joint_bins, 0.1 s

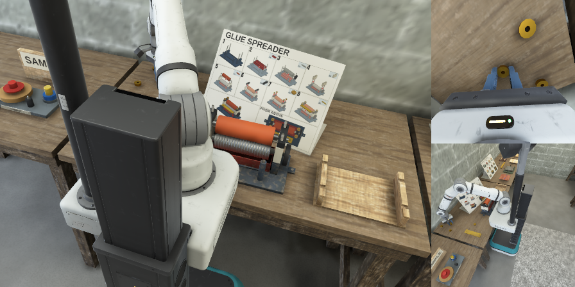R joints -30 57 83 0 40 57, 604 309 18, 0 0 -100, 46 89 1, 25. Torso joints 561. Base. Camera -502 -229 794, 72 19 -67, 31 -95 6

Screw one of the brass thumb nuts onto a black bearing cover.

128 125 129 128 130 128 37 128 128 128 128
